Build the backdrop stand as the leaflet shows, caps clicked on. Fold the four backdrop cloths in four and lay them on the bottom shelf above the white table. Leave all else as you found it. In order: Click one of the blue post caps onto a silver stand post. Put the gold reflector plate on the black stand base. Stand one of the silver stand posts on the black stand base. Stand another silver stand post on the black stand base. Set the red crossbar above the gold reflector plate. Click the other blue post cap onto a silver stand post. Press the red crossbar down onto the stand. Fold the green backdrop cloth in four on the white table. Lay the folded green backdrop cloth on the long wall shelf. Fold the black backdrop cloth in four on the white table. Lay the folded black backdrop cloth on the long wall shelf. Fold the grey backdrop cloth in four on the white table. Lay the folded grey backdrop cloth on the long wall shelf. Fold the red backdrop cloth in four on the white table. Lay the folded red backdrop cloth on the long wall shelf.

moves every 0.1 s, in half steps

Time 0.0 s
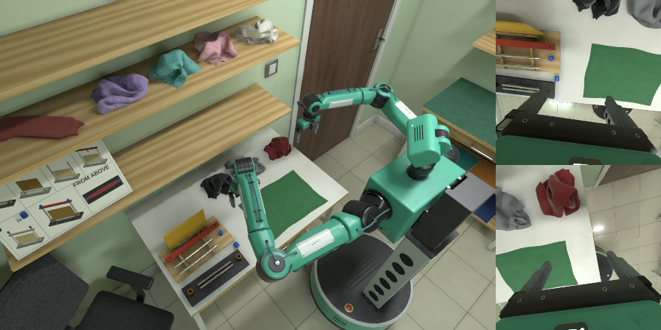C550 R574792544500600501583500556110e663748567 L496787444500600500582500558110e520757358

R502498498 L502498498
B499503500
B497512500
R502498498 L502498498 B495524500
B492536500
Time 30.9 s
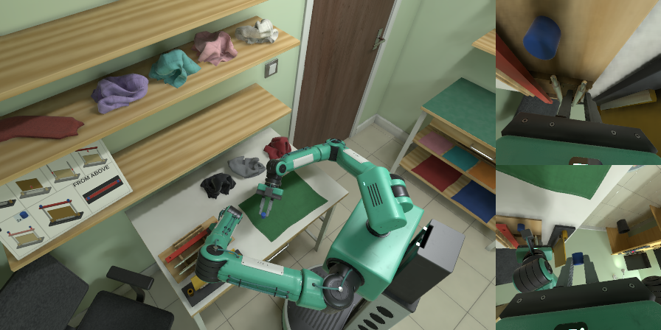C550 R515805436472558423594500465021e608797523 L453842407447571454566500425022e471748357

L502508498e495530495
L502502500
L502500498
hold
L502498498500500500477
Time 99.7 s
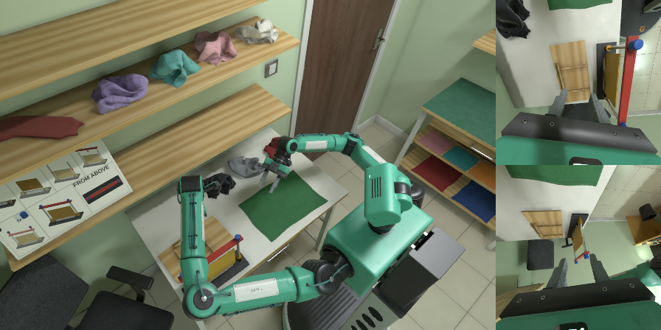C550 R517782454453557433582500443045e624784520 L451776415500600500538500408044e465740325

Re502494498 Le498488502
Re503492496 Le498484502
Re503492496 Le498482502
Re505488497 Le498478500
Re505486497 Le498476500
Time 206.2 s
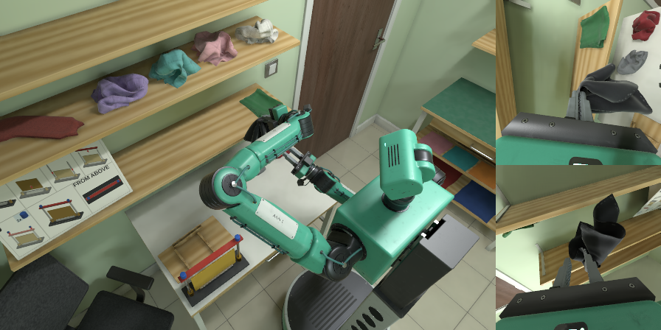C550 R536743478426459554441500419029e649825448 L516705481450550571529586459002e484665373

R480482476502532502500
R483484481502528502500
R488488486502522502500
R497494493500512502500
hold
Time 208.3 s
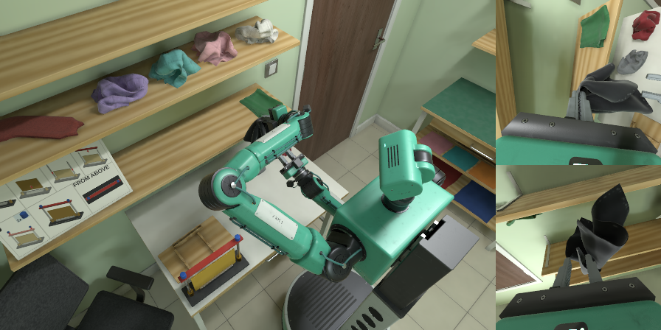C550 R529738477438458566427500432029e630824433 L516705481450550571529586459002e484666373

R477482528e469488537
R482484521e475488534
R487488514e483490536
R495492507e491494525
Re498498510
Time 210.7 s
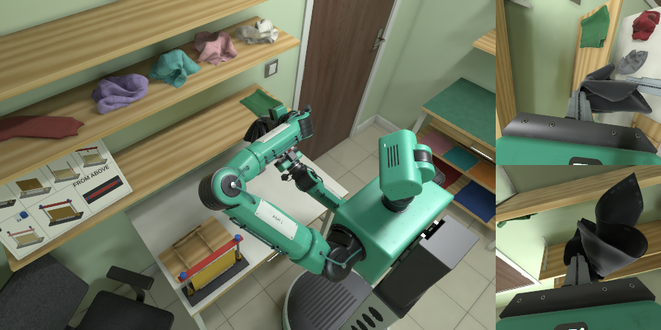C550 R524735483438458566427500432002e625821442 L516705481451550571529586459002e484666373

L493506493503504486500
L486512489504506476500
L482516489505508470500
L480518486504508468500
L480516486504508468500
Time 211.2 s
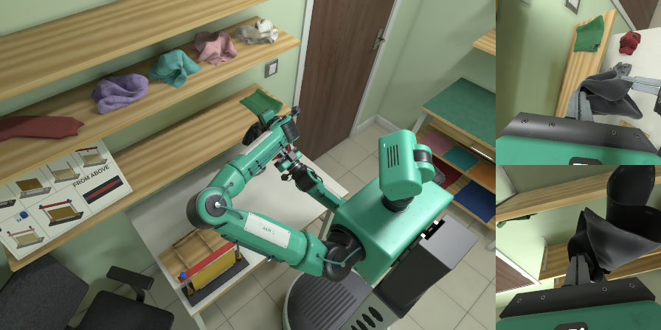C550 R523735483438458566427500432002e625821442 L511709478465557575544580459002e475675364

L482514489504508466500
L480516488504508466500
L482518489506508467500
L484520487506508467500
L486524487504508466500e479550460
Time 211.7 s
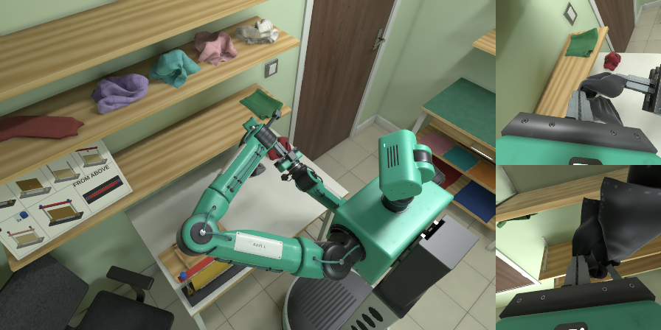C550 R523735483438458566427500432002e625821442 L505715475491560579565564459002e467689352

L488526488504508468500e483546460
L490530490504508468500e484548465
L492534490504508466500e484554467
L492536490504508466500e486552467
L492538488504508466500
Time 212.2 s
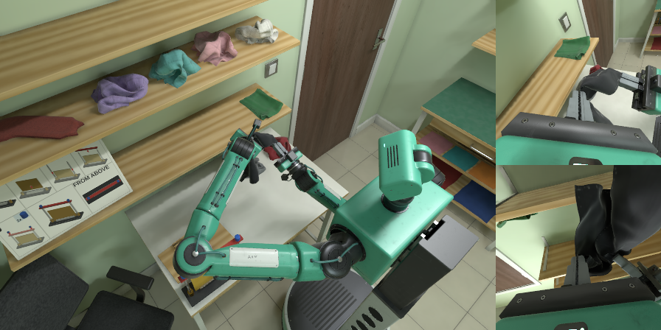C550 R523735483438458566427500432002e625822442 L502723472513557581577546456002e463702342

L494538489504508468500
L494536491504508468500
L492534490504508468500
L492534490504508466500
L494528491503506472500
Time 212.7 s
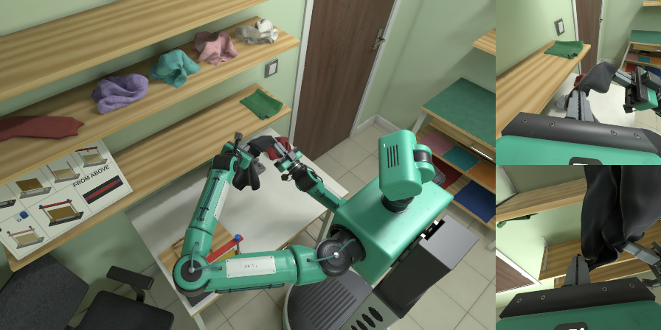C550 R523735483438458566427500432002e625822442 L499733469536546581584521451002e461715336

L497520493503504482538
L501510496502502490500
hold
hold
hold
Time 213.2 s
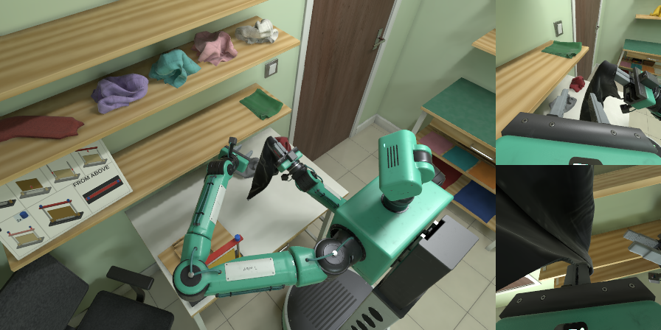C550 R524735483438458566427500432002e625822442 L498735469540543581585516450040e461720334

hold
hold
L504498501
L508496503
hold
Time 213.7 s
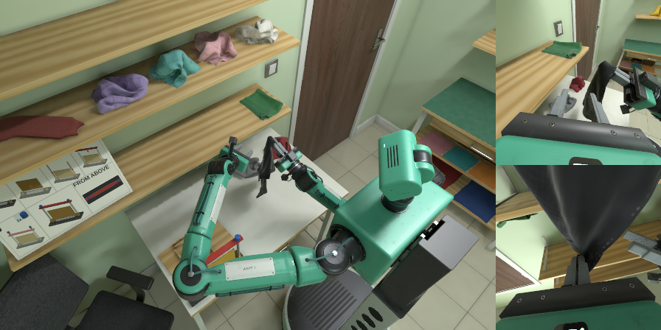C550 R523735483438458566427500432002e625822442 L498735469540543581585516450040e461720334

hold
hold
hold
hold
R506492499506496503500 L504504499
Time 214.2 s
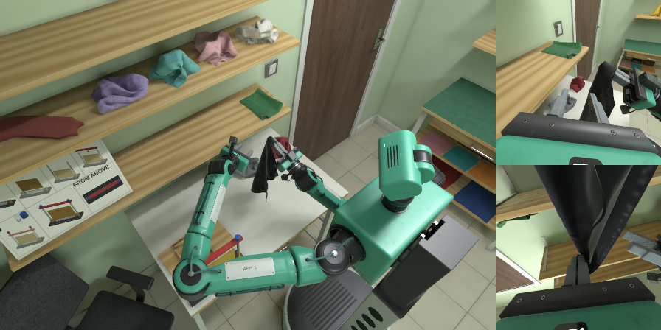C550 R523735483438458566427500431002e625822442 L498735469540543581585516450040e461719334

R508484499513490504500 L505510495501502496500
R512478500521484506500 L505520493501502492500e500516490
R513472498525480509500 L504524491502502490500e501516492
R514470499527478507500 L502528490502502490500
R514470499530478505500 L502528488502502490500
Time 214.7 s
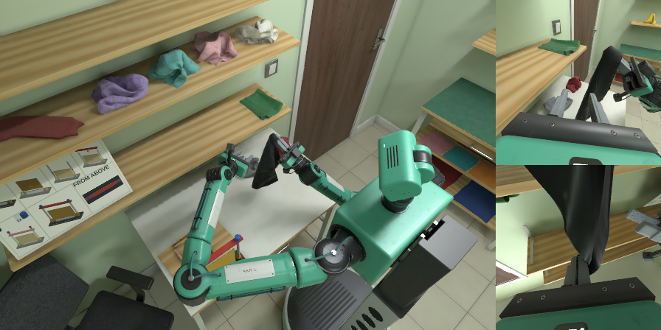C550 R526728483432443545438511422002e633821455 L498741467544539581585510448040e461723332

R514470499530478503500 L502528488500502490500
R514470499530478501500 L504528489500504490500
R516470499529478499500 L504528491502504490500
R516472501529478497500 L504526491502502490500
R516472501530478493500 L505524493502502490500
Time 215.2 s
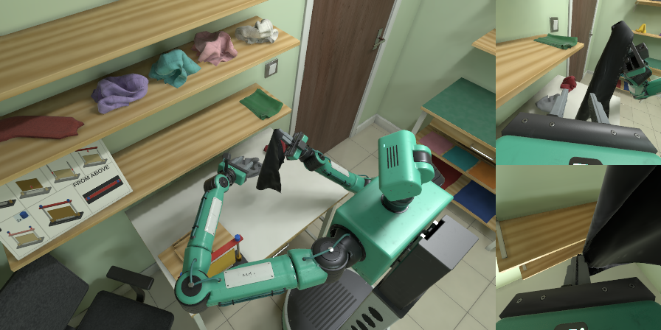C550 R529721483425435515455533417002e642815475 L499749464550534580584503446040e462730329

R516472503530480491500 L509520494502502490500
R516472503530480489500 L511520496
R516474503531482487500 L513518498
R516474503530484483500 L514516501
R515476505528486481500 L516514501e499502508
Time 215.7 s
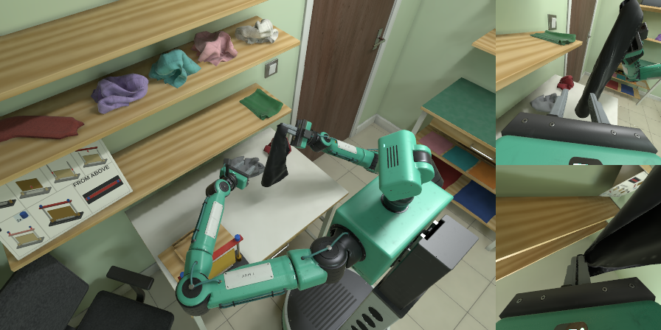C550 R532715485418445486473559424002e655796501 L501754464551531580584500446040e462734329

R515476505528488481500 L518514501e498500510
R515476505528488479500 L520512504e498504512
R517476505529490477500 L520512504e497504514
R519474508527492474500 L518510503e498504512
R519476508525494472500 L518512503e498504512
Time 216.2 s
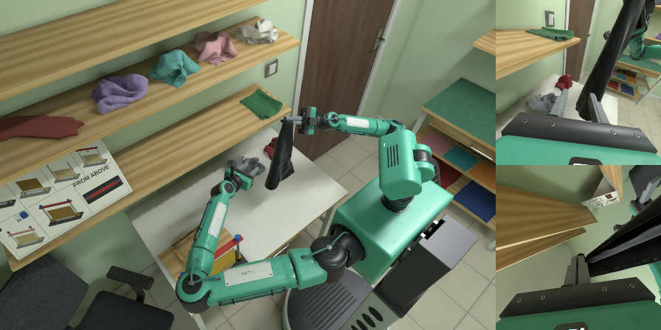C550 R536709487411468468494579439002e668764521 L505758465551531580584500446040e461734330

R519474509523496472500 L518510503e497500514
R521476510524498470500 L518510503
R523474510522500469500 L518510503
R525472511520504469500 L520510504
R525472511518506467500 L518512503
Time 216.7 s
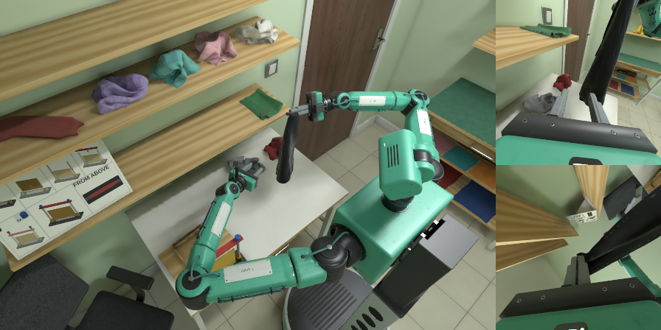C550 R541702490406499465516588455002e681726525 L509761467552531580584500446040e461734333

R524470513516508466500 L518512503
R522470512512510466500 L515512505
R522470512512514468500 L517510505
R524470513510516467500 L518510503
R524470513508518469500 L518510503
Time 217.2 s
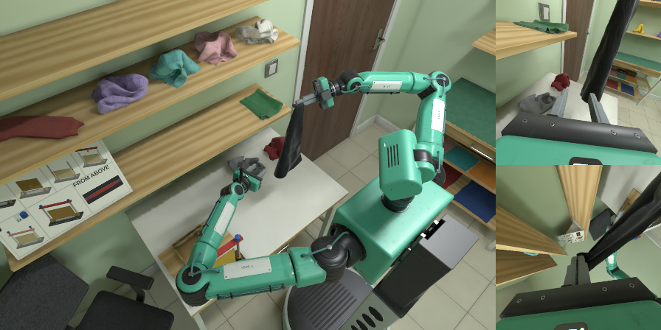C550 R546696493407527475535585460002e688699519 L513764468552531580584500446040e461735336

R522472512505522470500e504422468 L518510503
R520474512505524472500 L516508503
R520472512505524472500 L510506502
R520474514503526472500 L506502499
R518476513501528474500
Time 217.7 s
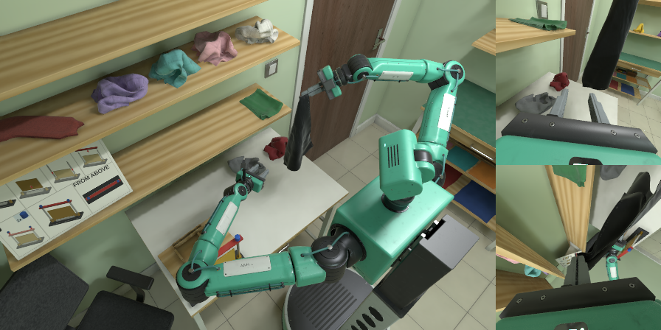C550 R552689498415553498547575453002e689681511 L516766469551531580584500446040e460735338

R518476513500528478500 L502498498
R518478513502528478500
R518478513502530480500e482444466
R516478513501532482500
R515482509501526486500
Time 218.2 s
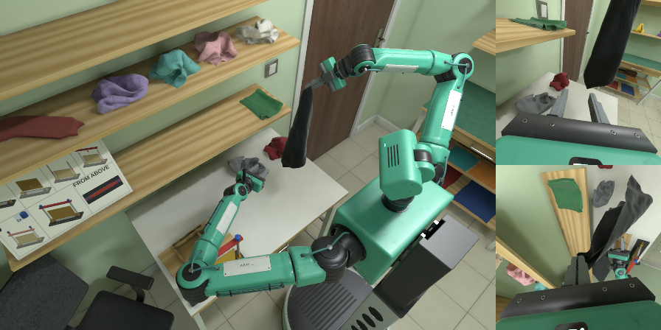C550 R555683501427566518546567442002e686667503 L516766469552531580584500446040e460735338

R511488506500518488500
R508492503499510494500
hold
hold
hold
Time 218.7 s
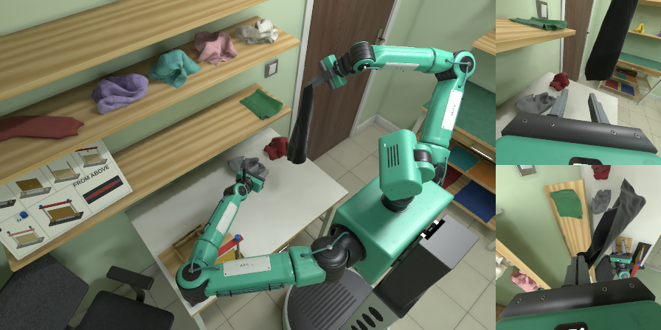C550 R557682502432570524544565438002e684663500 L516766469551531580584500446040e460735338

hold
hold
R502500498 L500498498
R500500498
hold
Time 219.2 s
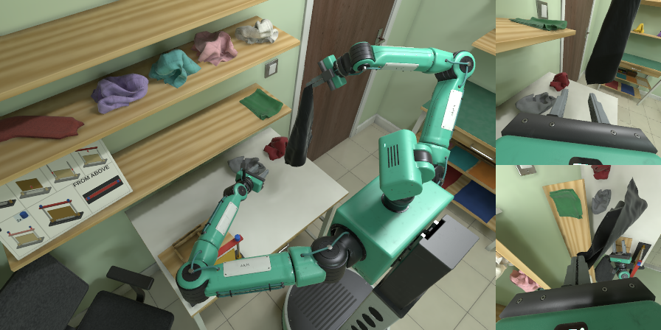C550 R556682502432570524544564438002e684663500 L516766469551531580584500446040e460735338

hold
hold
hold
hold
hold
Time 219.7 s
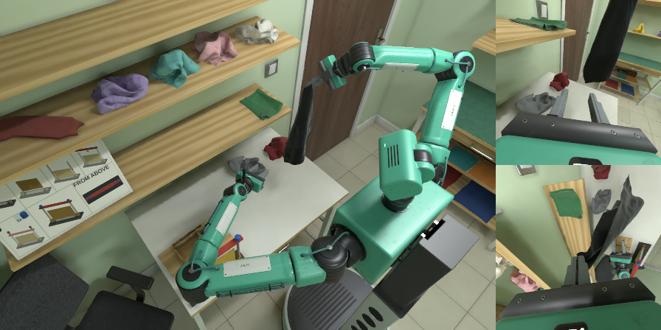C550 R556682502432570524544565438002e684663500 L516766469551531580584500446040e460735338

hold
hold
hold
hold
hold
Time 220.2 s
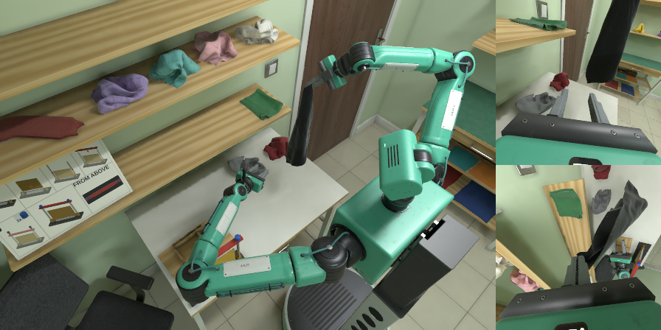C550 R556682502432570524544565438002e684663500 L516766469551531580584500446040e460735338

hold
hold
hold
hold
hold
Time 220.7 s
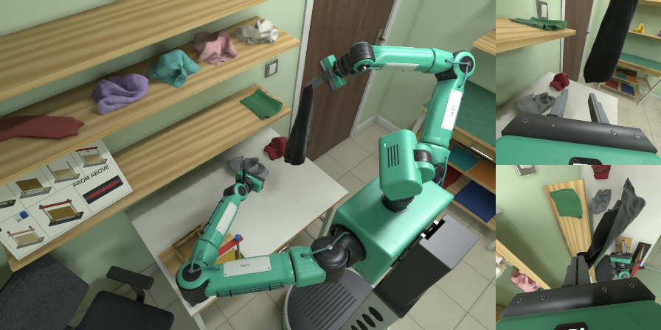C550 R556682502432570524544565438002e684663500 L516766469551531580584500446040e460735338

hold
hold
hold
hold
hold
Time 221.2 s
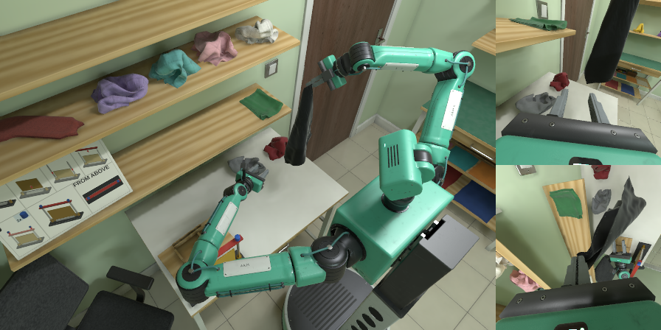C550 R556682502432570524544565438002e684663500 L516766469551531580584500446040e460735338

hold
hold
hold
hold
hold
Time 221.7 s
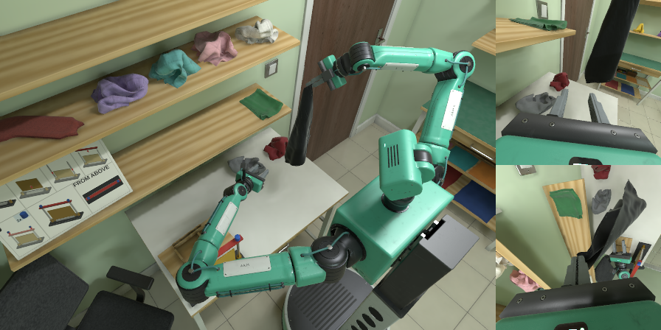C550 R556682502432570524544565438002e684663500 L516766469551531580584500446040e460735338

hold
hold
hold
hold
hold
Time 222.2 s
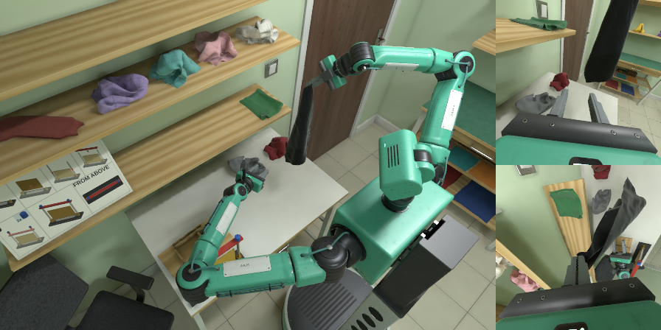C550 R556682502432570524544565438002e684663500 L516766469551531580584500446040e460735338

hold
hold
hold
hold
hold
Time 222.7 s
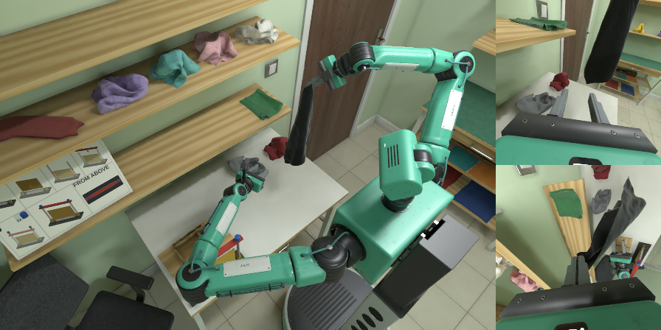C550 R556682502432570524544565438002e684663500 L516766469551531580584500446040e460735338

hold
hold
hold
hold
hold
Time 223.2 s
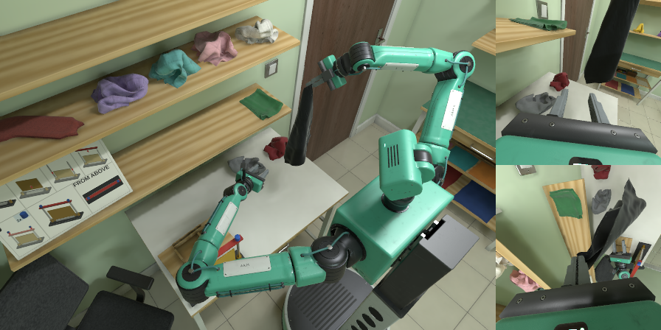C550 R556682502432570524544565438002e684663500 L516766469551531580584500446040e460735338

hold
hold
hold
hold
hold
hold
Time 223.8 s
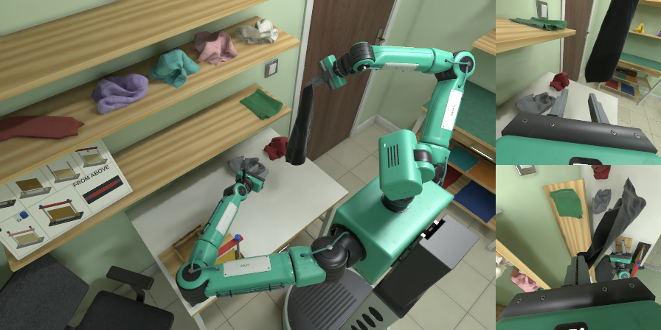C550 R556682502432570524544565438002e684663500 L516766469551531580584500446040e460735338

R502502498496506497500
R500504500492512497500
R498508500491518494500
R498510502489522494500
R498510502487526494500
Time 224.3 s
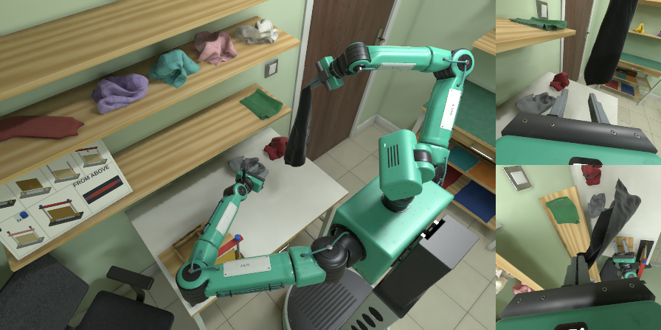C550 R555684503439574527538558427002e681660498 L516766469551531580584500446040e460735338

R500508502487526494500e475476483
R500510502487526494500 L502498498
R498510500487526494500
R498510502487526494500
R498510502487526494500
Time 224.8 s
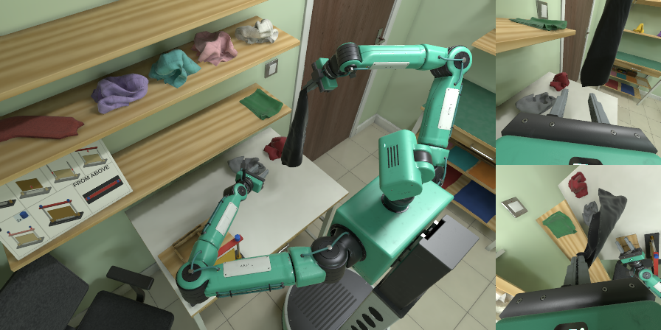C550 R554687504450581531522546414002e674655495 L515766469551531580584500446040e460735338

R498510502487526494500
R500510500485526493500
R500510500485526493500
R500510500487526494500
R498512500487526494500e468484488
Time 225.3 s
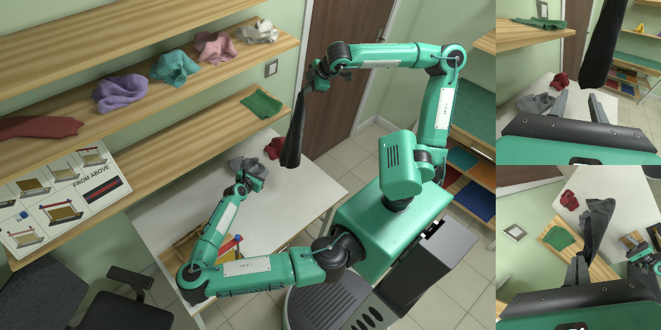C550 R553690504463588530503534406002e667651492 L515766469551531580584500446040e460735338

R498512500487526494500
R498510500487526494500
R498510500487526494500
R498510500487526494500e466504506
R500510500487526494500e467514516
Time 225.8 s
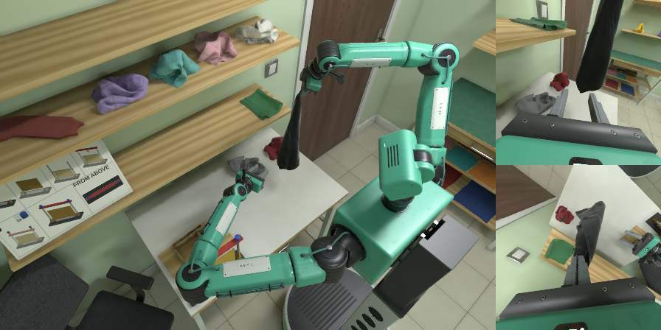C550 R552694504475593526482522404002e659649490 L515766469551531580584500446040e460735338

R500508500487526494500e467512514
R500510500487526494500e469504504
R498508498487526494500
R499508496487526496500
R498508498489522496500
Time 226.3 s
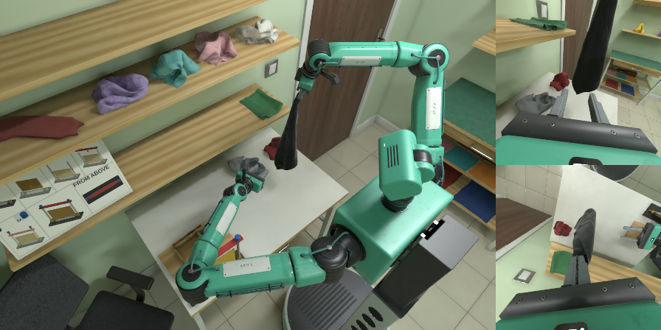C550 R551696504486597519461512409002e652650491 L515766469552531580584500446040e460735338

R500506500492516497500
hold
R504498499498502500500
hold
hold
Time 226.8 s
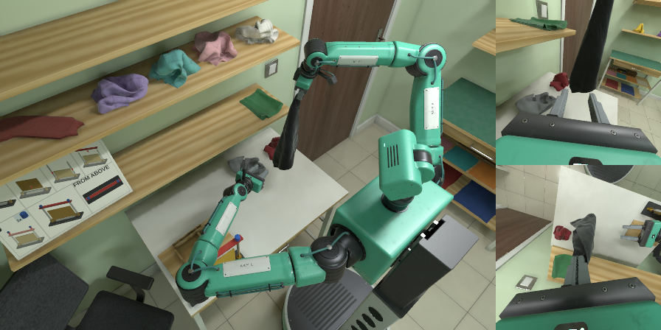C550 R550697504488598517457510410002e650650491 L515766469551531580584500446040e460735338

hold
hold
hold
R504498501
hold
hold
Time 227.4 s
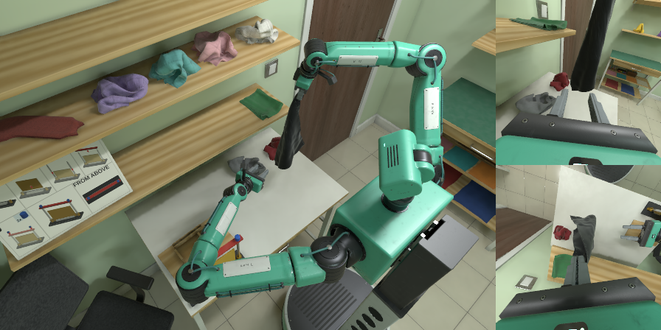C550 R550697504488598517457510410002e650650491 L515766469551531580584500446040e460735338

R504498499
hold
R504498499
hold
hold
